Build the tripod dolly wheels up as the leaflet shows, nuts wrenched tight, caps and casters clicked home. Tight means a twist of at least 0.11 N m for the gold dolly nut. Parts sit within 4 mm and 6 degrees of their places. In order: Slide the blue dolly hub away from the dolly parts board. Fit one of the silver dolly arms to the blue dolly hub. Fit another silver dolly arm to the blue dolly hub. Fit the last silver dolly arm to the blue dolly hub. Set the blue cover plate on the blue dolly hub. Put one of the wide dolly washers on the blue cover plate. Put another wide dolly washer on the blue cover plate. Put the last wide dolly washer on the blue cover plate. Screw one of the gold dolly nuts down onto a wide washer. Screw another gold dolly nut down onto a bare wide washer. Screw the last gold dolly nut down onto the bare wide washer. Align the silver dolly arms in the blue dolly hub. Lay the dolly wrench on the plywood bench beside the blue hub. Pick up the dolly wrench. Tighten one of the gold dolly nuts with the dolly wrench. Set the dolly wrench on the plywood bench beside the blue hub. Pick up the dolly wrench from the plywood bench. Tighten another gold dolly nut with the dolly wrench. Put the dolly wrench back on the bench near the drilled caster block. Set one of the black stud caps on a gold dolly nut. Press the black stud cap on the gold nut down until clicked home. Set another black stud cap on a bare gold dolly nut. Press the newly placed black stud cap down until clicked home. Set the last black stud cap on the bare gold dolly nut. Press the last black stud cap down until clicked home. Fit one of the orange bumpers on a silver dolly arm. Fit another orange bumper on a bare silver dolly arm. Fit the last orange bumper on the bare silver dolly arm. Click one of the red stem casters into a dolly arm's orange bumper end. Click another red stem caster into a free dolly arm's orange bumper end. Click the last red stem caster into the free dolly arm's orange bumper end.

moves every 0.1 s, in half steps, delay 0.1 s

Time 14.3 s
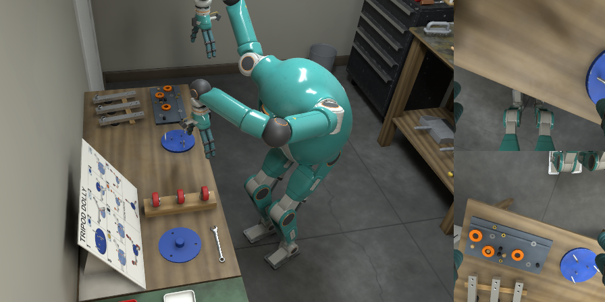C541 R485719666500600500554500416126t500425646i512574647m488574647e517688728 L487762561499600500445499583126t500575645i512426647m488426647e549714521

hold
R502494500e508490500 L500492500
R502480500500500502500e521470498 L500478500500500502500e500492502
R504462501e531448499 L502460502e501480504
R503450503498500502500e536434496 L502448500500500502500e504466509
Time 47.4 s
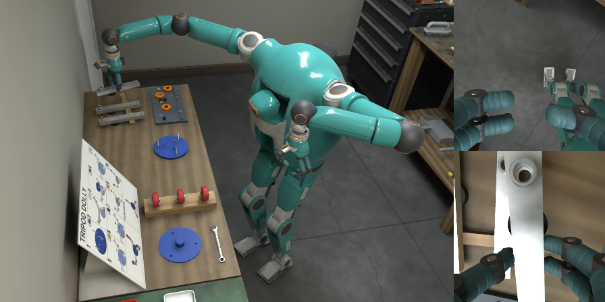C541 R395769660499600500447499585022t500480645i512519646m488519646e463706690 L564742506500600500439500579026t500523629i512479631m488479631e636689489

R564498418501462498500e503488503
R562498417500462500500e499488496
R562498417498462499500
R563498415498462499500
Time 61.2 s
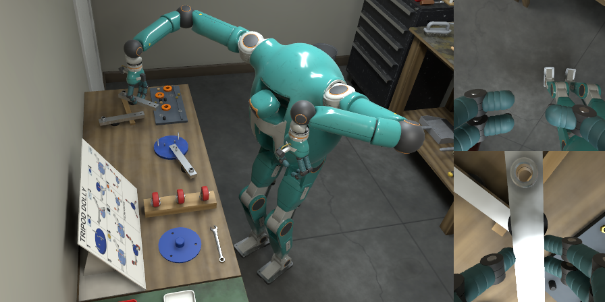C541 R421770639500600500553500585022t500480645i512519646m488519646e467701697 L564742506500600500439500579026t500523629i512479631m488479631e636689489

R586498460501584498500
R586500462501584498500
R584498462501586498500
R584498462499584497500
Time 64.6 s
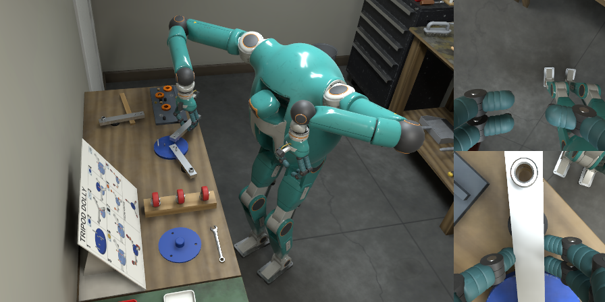C541 R472784615501600501586499449022t500480645i512519646m488519646e462708687 L564741506500600500439500579026t500523629i512479631m488479631e636689489

R500508500
R500510500
R500510500
R500510500i500486494
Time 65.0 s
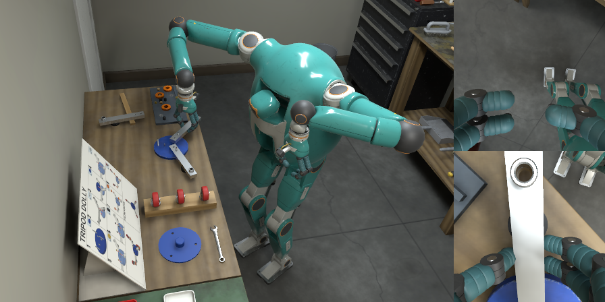C541 R472786615501600501586499449022t500480645i512519646m488519646e461709687 L564741506500600500439500579026t500523629i512479631m488479631e636689489

R500510500
R500510500
R500510500
R500510500
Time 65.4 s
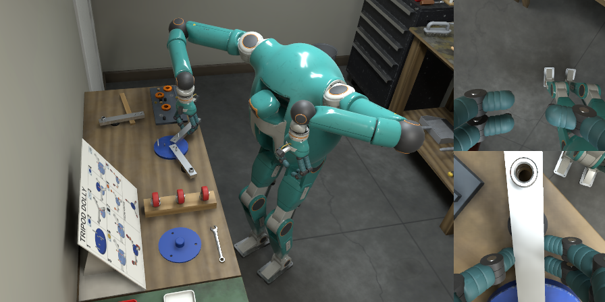C541 R472788615501600500586499450022t500480645i512519646m488519646e461711686 L564741506500600500439500579026t500523629i512479631m488479631e636689489

R500498500
hold
hold
hold
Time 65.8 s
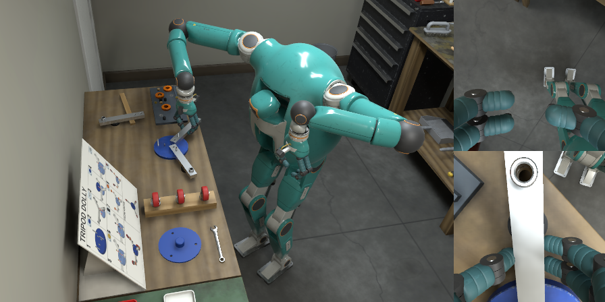C541 R472788615501600501586499450022t500480644i512519646m488519646e461711686 L564742506500600500439500579026t500523629i512479631m488479631e636689489

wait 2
R500500500t500512496i500490497m500490497
Rt500503499i500497499m500497499
Rt500499500i500501500m500501500
Rt500498500i500502500m500502500
Rt500497500i500503500m500503500
Rt500496500i500504500m500505500
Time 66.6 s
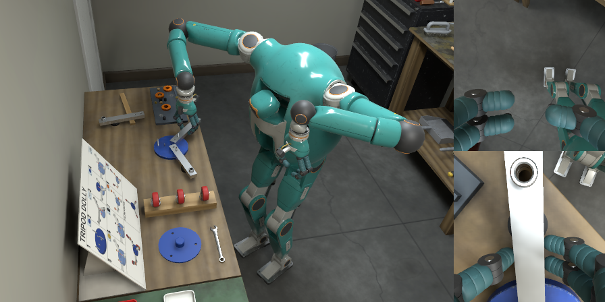C541 R472788615501600501586499449026t500477645i512521646m488521646e461711686 L564741506500600500439500579026t500523629i512479631m488479631e636689489

Rt500491500i500508500m500509500
hold
Ri500506500
hold
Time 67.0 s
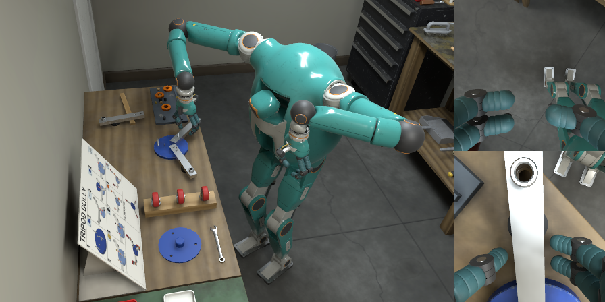C541 R472788615501600501586499449042t500469645i512529646m488529646e461711686 L564741506500600500439500579026t500523629i512479631m488479631e636689489

Rt500499500
hold
R500498500
R500484500
R500464500
R500440500
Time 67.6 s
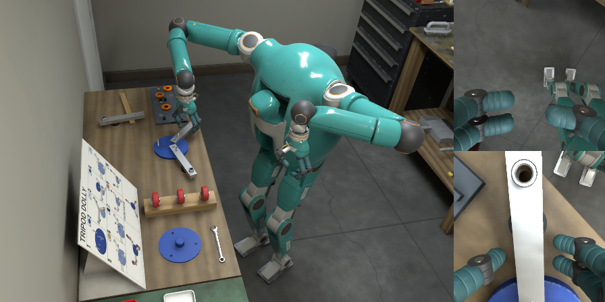C541 R472786615501600500586499449045t500468645i512531646m488531646e461710687 L564741506500600500439500579026t500523629i512479631m488479631e636689489

R493426502500492500500
R466432508500466500500
R439452514498440499500
R422476519498424499500
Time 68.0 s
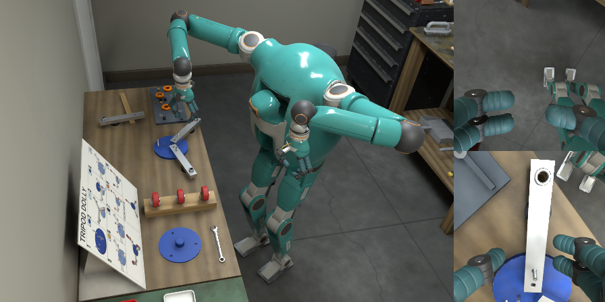C541 R467772616501600500593499464045t500468645i512531646m488531646e463703689 L564741506500600500439500579026t500523629i512479631m488479631e636689489

R416492519499418502500
R416500519499416502500
R416500519499416502500e503496505
R416500519499416502500
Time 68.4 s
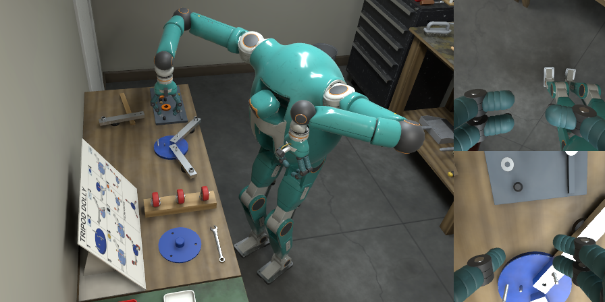C541 R450770620501600500597499523045t500468645i512531646m488531646e465702693 L564742506500600500439500579026t500523629i512479631m488479631e636689489

R418500520499416502500
R418500520499416502500
R419500518497416501500
R419500518497416501500
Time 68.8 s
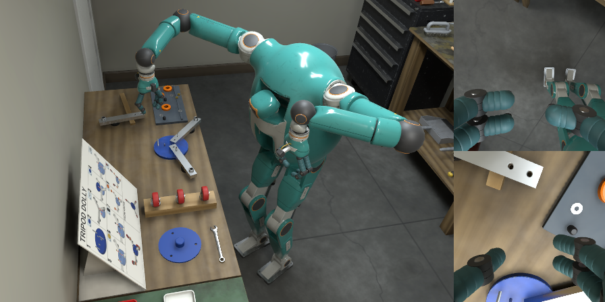C541 R431770624501600500566499575045t500468645i512531646m488531646e464703692 L564741506500600500439500579026t500523629i512479631m488479631e636689489

R416500519499416502500
R416500519499416504500
R419500518499418504500
R419508518499418504500
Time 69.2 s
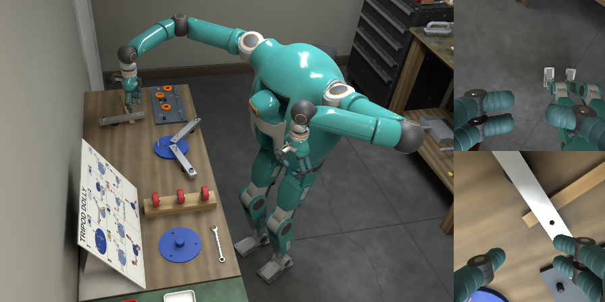C541 R414770629501600500510500599045t500468645i512531646m488531646e462706687 L564741506500600500439500579026t500523629i512479631m488479631e636689489

R428518515499428504500
R453528510499452502500
R477530505501476503500
hold
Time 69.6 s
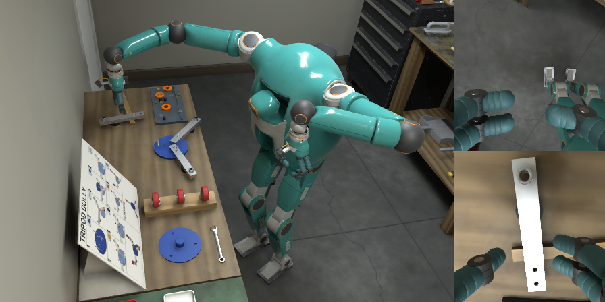C541 R401775632501600500467500594045t500468645i512531646m488531646e459710679 L564741506500600500439500579026t500523629i512479631m488479631e636689489

R499506502
R500500500500500500500
hold
hold
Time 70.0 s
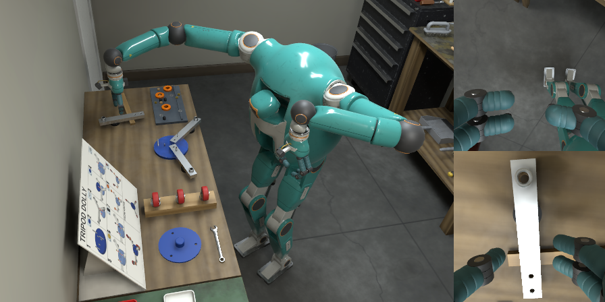C541 R401776632500600500465500594045t500468645i512531646m488531646e459712679 L564741506500600500439500579026t500523629i512479631m488479631e636689489

R500514500
R500530500499498502500t500504500i500497500m500496500
R500544500t500502500i500498500m500498500
R499546497t500506499i500496499m500495499
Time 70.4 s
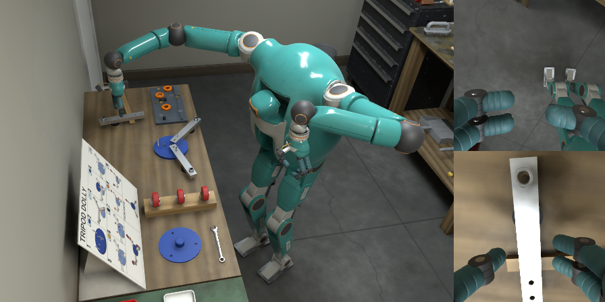C541 R401780632500600500465500594042t500470645i512530646m488529646e459713679 L564741506500600500439500579026t500523629i512479631m488479631e636689489

R499540497t500499500i500500501m500499500
R500532500t500499501m500501501
R499518502i500501501m500502501
hold
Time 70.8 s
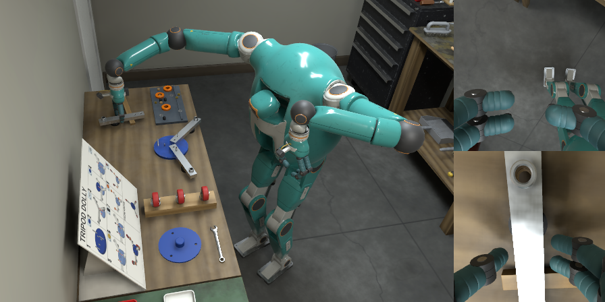C541 R400788632500600500464500593041t500470645i512529647m488528647e458717678 L564741506500600500439500579026t500523629i512479631m488479631e636689489

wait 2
Rt500508500i500491500m500491500
Rt500502500i500498500m500498500
Rt500508498i500493498m500493498
Rt500505500i500494500m500494500
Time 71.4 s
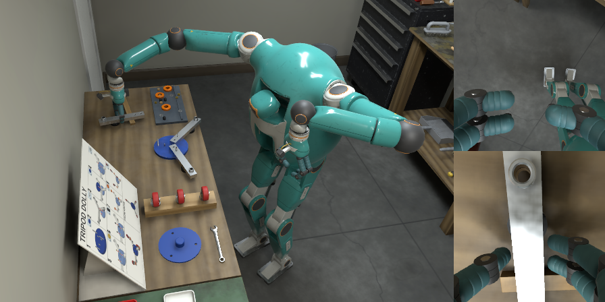C541 R400789632500600500464500593033t500474646i512525647m488524647e458717678 L564741506500600500439500579026t500523629i512479631m488479631e636689489

Ri500495500m500495500
Rt500503501i500496501m500496501
Rt500502499i500498499m500498499
Rt500510496i500493497m500492497
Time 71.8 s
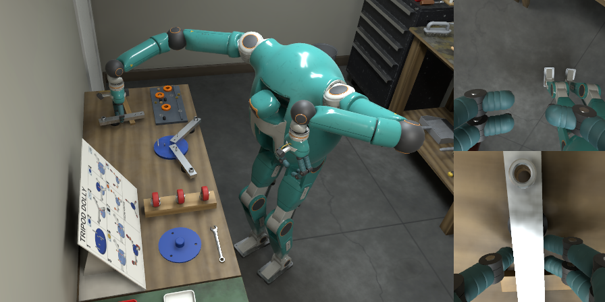C541 R400788632500600500464500593025t500478646i512520647m488520647e458717678 L564741506500600500439500579026t500523629i512479631m488479631e636689489

Rt500517493i500488495m500487495
Rt500519492i500486495m500486495
Rm500486495
Rt500518493
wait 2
R500482500
R500462500e501476504
